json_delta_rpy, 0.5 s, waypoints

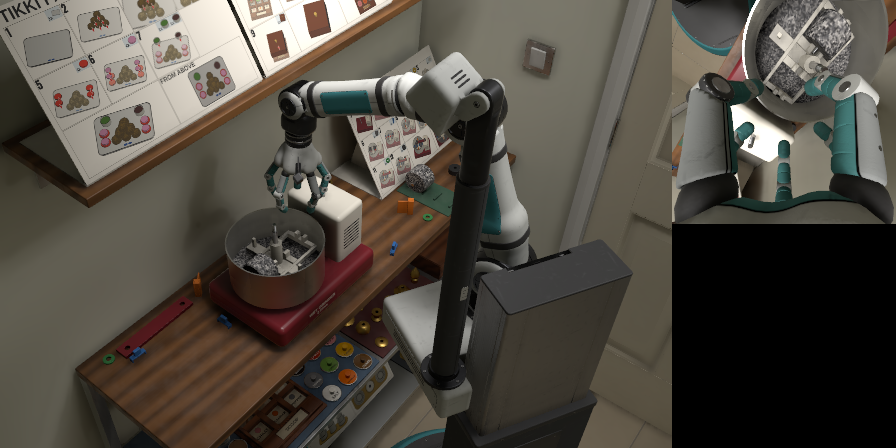R 457 302 1139, -6 7 -100, 96 28 -4, 83, tips 0 -50 146, 48 -16 146, 29 40 146, -29 40 146, -48 -15 147. Base. Camera -821 722 2286, 68 -28 -68, -37 -93 0

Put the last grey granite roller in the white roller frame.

{"arm": {"position": {"x": 86.2, "y": -176.7, "z": -30.1}, "rotation": {"roll": -4.8, "pitch": -1.3, "yaw": 13.5}, "thumb": {"thumb_x": 0.0, "thumb_y": 0.3, "thumb_z": 0.0}, "index": {"index_x": 0.3, "index_y": -0.1, "index_z": 0.1}, "middle": {"middle_x": -0.2, "middle_y": 0.2, "middle_z": 0.0}, "ring": {"ring_x": 0.7, "ring_y": -0.3, "ring_z": 0.3}, "little": {"little_x": 0.5, "little_y": 0.2, "little_z": 0.2}}, "base": {"forward": -0.1, "left": -0.1, "turn_left": 0.0}}
